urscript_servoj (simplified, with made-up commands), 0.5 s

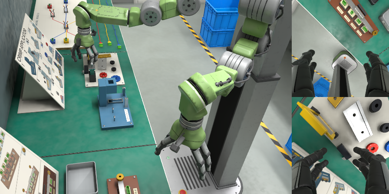R joints 18 20 34 38 148 111 -11, 592 -342 861, 4 5 -100, -74 67 0, 67, tips 18 -41 147, 18 41 147, -18 41 147, -18 -42 147. L joints 41 -21 87 47 120 148 -151, 386 461 998, 0 0 -100, 65 -76 0, 126, tips 18 74 147, 18 -74 147, -18 -74 147, -18 74 147. Torso joints 774. Base. Camera 682 970 1681, -24 -74 -62, -96 26 7
right: servoj([0.3059, 0.3570, 0.6016, 0.6552, 2.5786, 1.9306, -0.1946])
right: rq_move(120)
right: set_thumb([0.018, -0.041, 0.147])
right: set_index([0.018, 0.041, 0.147])
right: set_middle([-0.018, 0.041, 0.147])
right: set_ring([-0.018, -0.042, 0.147])
left: servoj([0.7129, -0.3689, 1.5114, 0.8216, 2.0899, 2.5829, -2.6272])
left: rq_move(0)
left: set_thumb([0.018, 0.074, 0.147])
left: set_index([0.018, -0.074, 0.147])
left: set_middle([-0.018, -0.074, 0.147])
left: set_ring([-0.018, 0.074, 0.147])
set_torso([0.774])
set_base([0.000, 0.000, 0.0000])

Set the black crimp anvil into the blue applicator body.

right: servoj([0.2426, 0.5597, 0.4072, 0.5878, 2.4833, 1.9593, 0.6213])
right: rq_move(118)
right: set_thumb([0.018, -0.042, 0.147])
right: set_index([0.018, 0.042, 0.147])
right: set_middle([-0.018, 0.042, 0.147])
left: servoj([0.7134, -0.3703, 1.5126, 0.8221, 2.0899, 2.5834, -2.6281])
set_base([0.000, 0.000, 0.0001])
